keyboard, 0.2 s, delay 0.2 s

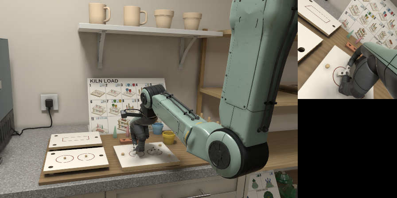R -30 381 885, 1 100 0, -29 0 96, 17, tips 23 31 129, 23 81 130, 8 54 76, -13 51 67. Base. Camera 426, 1 20 98, 100 -4 0

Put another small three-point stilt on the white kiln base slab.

> x15
